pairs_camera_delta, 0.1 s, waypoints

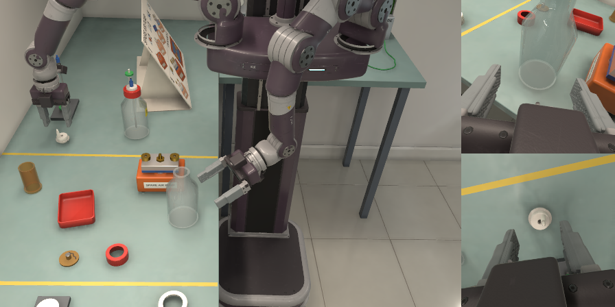R -526 -98 1372, -2 78 63, -100 -1 -1, 56. L -51 93 1171, -83 54 -12, -46 -57 68, 94. Base. Camera 888, 4 -78 -63

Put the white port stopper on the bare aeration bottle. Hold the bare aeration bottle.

R: position x=-1 y=+9 z=+7 rotation rx=-0.1 ry=-0.3 rz=+1.2 | L: position x=+0 y=+0 z=+0 rotation rx=+0.3 ry=-0.1 rz=-0.1 | base forward=+0 left=+0 turn_left=+0.0
